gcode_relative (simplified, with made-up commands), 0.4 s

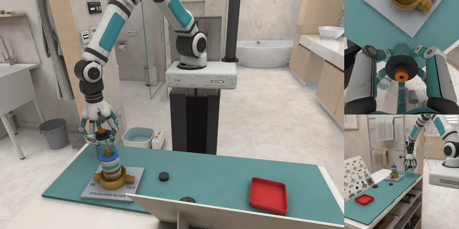R 503 -276 109, 0 0 -100, -25 -97 0, 71, tips 0 -43 146, 41 -13 146, 26 35 146, -25 35 146, -41 -13 146. Base. Camera 1131 152 553, -86 -21 -46, -22 98 -4

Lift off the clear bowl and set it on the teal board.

G91 G1 X0.6 Y0.4 Z25.0 A0.0 B0.0 C-0.4 S84.4
M100 (thumb) 0.0 -6.8 0.2
M100 (index) 7.1 -2.7 0.2
M100 (middle) 5.2 6.8 0.3
M100 (ring) -3.5 5.3 0.1
M100 (little) -6.4 -2.4 0.2
